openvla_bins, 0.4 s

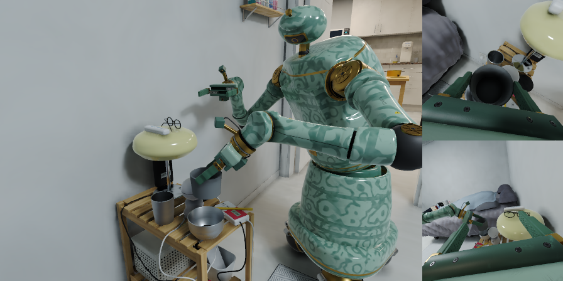R 12 -182 1015, -44 33 -84, -90 -10 43, 110. L -13 90 727, -70 60 39, 29 -27 92, 89. Camera 965, -3 -96 -28

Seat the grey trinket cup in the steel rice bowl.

128 128 128 128 128 128 255 127 166 125 129 131 129 167
